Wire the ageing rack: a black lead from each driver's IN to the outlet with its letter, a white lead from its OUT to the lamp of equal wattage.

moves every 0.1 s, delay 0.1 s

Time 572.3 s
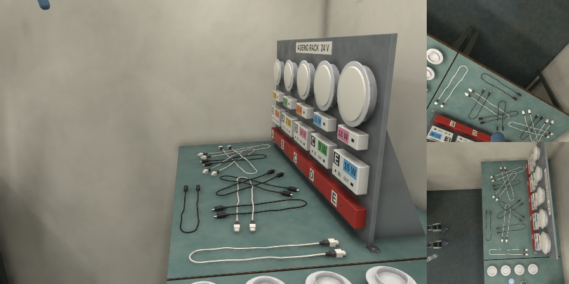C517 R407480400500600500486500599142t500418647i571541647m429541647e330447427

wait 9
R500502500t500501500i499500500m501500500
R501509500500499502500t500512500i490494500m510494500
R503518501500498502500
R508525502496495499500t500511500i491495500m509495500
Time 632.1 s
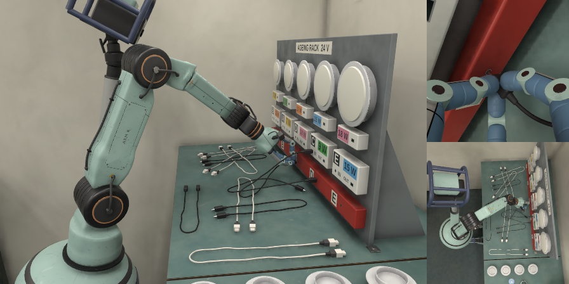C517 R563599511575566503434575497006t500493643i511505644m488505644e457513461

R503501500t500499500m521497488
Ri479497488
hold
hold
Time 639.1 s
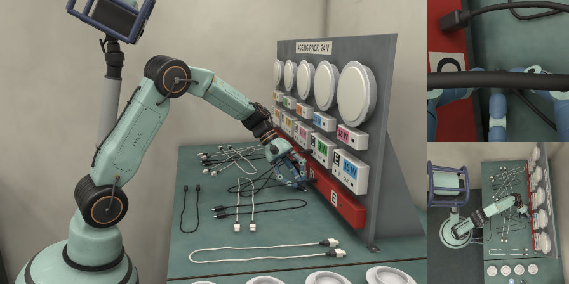C517 R563607487550574456444567549023t500480647i517509646m484509647e469520469

R501503499
R501503499
R501504499
R501505499
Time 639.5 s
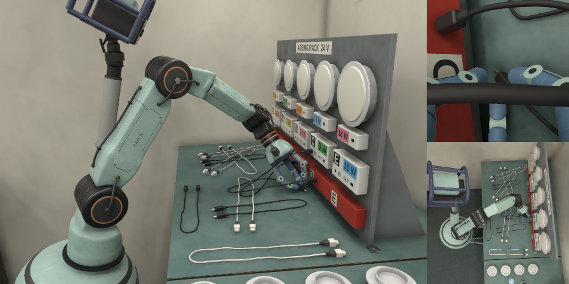C517 R564609486550574456444567549024t500480647i518510647m483510647e470521469

R501505499
R501504500
R500502500
hold
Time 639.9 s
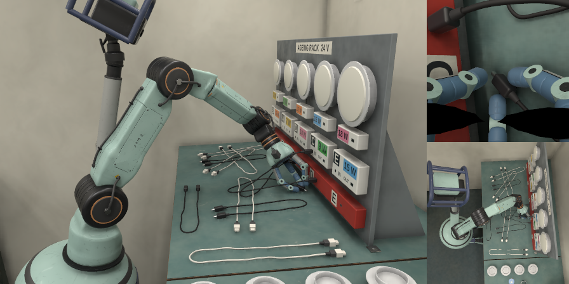C517 R564611486550574456444567549023t500480647i518509646m483509646e470521469

hold
R500501500t500501500i499501500m500501500
R500502500t500504498i495498498m505498498
R500503500t500509496i488495494m512494494
R500503500t500510496i487494494m513494494
R500502500t500512495i485492492m515492492
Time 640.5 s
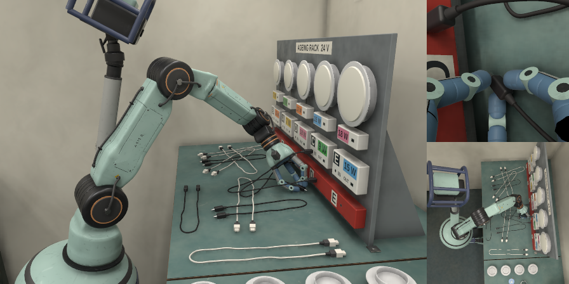C517 R564612486550574456444567549010t500487643i512506644m488505644e471522469

R500502500t500510495i484492491m517492490
R500503500
Ri484494491
R501503500t500508496m516494491
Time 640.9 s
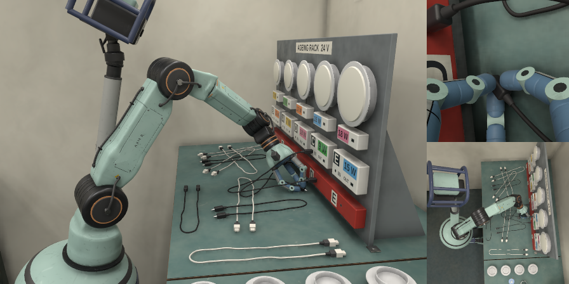C517 R564612486550574456444567549008t500489643i512504643m488504644e471522470

hold
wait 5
R500502499
R500499499
R500495500i483495491m517495491
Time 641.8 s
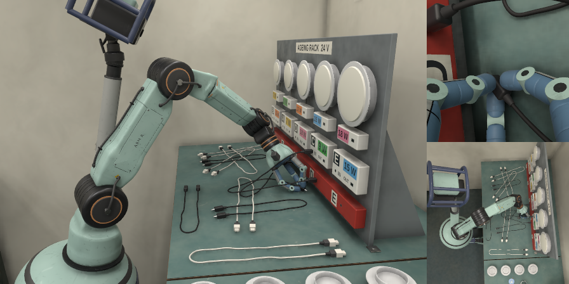C517 R564612486550574456444567549008t500489643i512504643m488504644e471522470

R499490501
R497486503t500507496m517495490
R493485507
R489485511i483495490
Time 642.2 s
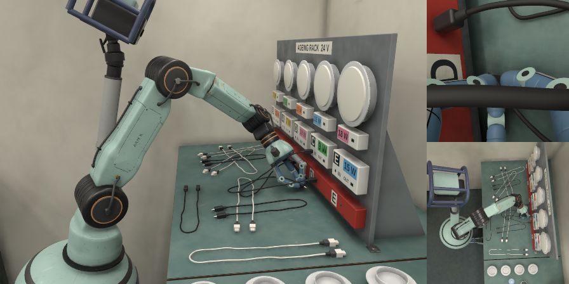C517 R564608486550574456444567549008t500490643i512505644m488505644e469521469

R486486513
R487488513
R492493508
Rm518495490
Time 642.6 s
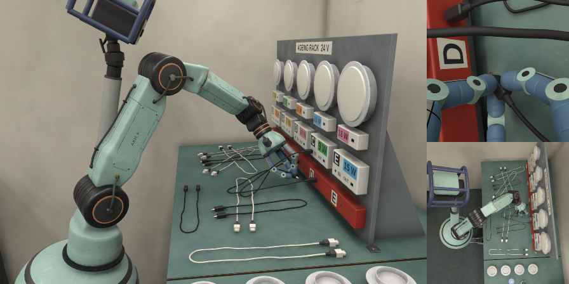C517 R558602492550574456444567549007t500490643i512505644m488505644e465518469

hold
hold
R498492503501498499500t500506497
R495484507501495497500i482495490
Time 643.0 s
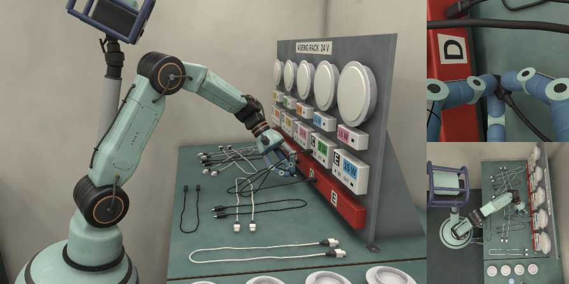C517 R557600493551574457444567549007t500490643i512505644m488505644e464517468

R489480512500490496500
R485480516500485495500
R482481519499480495500
R482481522497476494500m518495489
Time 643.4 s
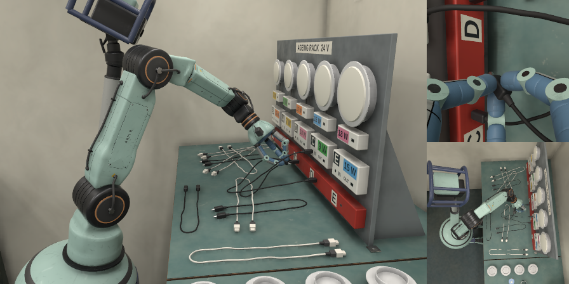C517 R551591500564570470440571536007t500490643i512505644m488505644e455512462

R486483525497475493500
R492485526496475493500
R501486527496476493500
R511488527496478493500i482496490
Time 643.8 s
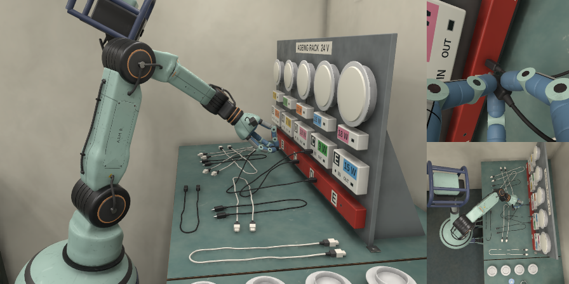C517 R547585510578562490439578512007t500490643i512505644m488505644e448509456

R521490523496484493500
R526494517497491494500m519496489
R523497510t500505497
R518498505501500498500
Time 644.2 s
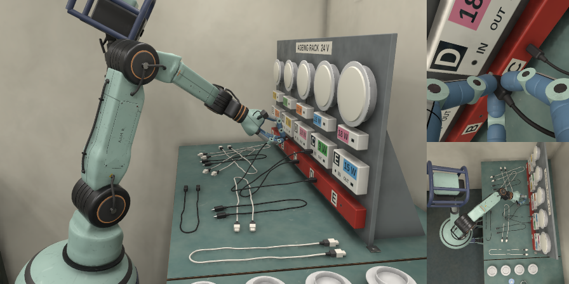C517 R557581520584555504446584495007t500490643i512506644m488505644e451510459

R510499501
hold
Ri481496489
hold
hold
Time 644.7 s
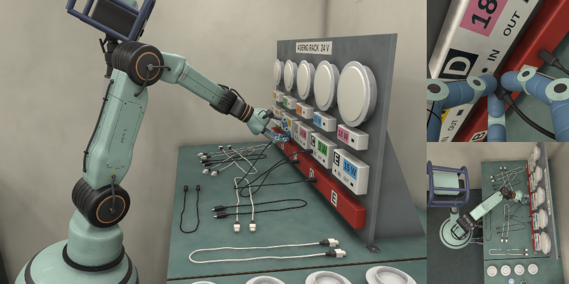C517 R560580521584554504446584497007t500490643i512506644m488505644e452511460

R501499501
R502499503500499501500
R503499502t500504498
R504500500
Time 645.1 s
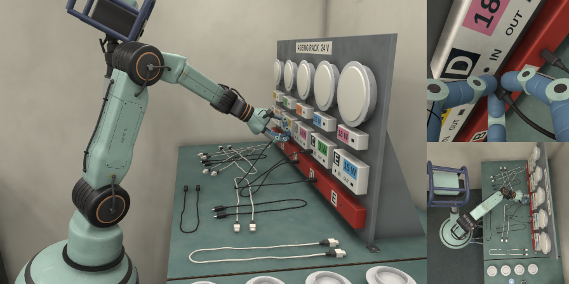C517 R560580521584554504446584496007t500490642i511506644m488505644e453511460

R504500500
R504500500m520496489
R504500500
R504500500
